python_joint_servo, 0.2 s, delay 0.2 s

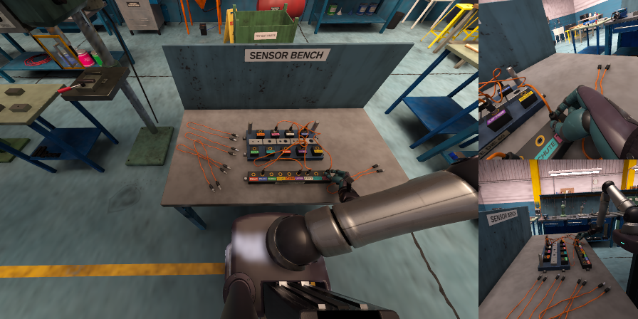R joints 77 54 10 124 -56 -54 61, 384 -292 55, 69 38 -61, 51 -86 3, 1, tips 15 36 124, 16 58 126, 7 45 63, -10 43 56, -21 42 51. Torso joints 750. Base. Head 0 57. Camera 11 151 763, 54 0 -84, 0 -100 0
arm.servo_j([1.347, 0.937, 0.176, 2.157, -0.981, -0.936, 1.070])
arm.gripper.move(0.001)
arm.move_thumb(0.015, 0.036, 0.124)
arm.move_index(0.016, 0.058, 0.126)
arm.move_middle(0.007, 0.045, 0.063)
arm.move_ring(-0.010, 0.043, 0.056)
arm.move_little(-0.021, 0.042, 0.051)
torso.move(0.750)
base.move(0.000, 0.000, 0.000)
head.move(0.000, 1.000)

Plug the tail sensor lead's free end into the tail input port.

arm.servo_j([1.347, 0.937, 0.175, 2.156, -0.985, -0.936, 1.070])
arm.gripper.move(0.005)
arm.move_thumb(0.015, 0.032, 0.124)
arm.move_index(0.015, 0.062, 0.126)
arm.move_ring(-0.010, 0.044, 0.056)
